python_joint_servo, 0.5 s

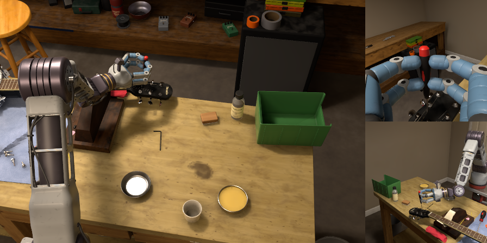R joints -15 43 105 61 -65 70, 985 -6 195, 79 -60 -13, -62 -78 -14, 9, tips 18 -13 130, 18 12 130, -18 9 130, -18 -11 130. Torso joints 466. Base. Camera 4 -371 1194, 60 15 -79, 21 -98 -2
arm.servo_j([-0.267, 0.756, 1.830, 1.060, -1.129, 1.228])
arm.gripper.move(0.009)
arm.move_thumb(0.018, -0.013, 0.130)
arm.move_index(0.018, 0.012, 0.130)
arm.move_middle(-0.018, 0.009, 0.130)
arm.move_ring(-0.018, -0.011, 0.130)
torso.move(0.466)
base.move(0.000, 0.000, 0.000)

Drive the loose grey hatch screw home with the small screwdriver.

arm.servo_j([-0.195, 0.717, 1.959, 0.705, -1.092, 1.439])
arm.gripper.move(0.000)
arm.move_thumb(0.019, 0.003, 0.117)
arm.move_index(0.018, -0.015, 0.109)
arm.move_middle(-0.019, -0.014, 0.114)
arm.move_ring(-0.018, 0.014, 0.111)
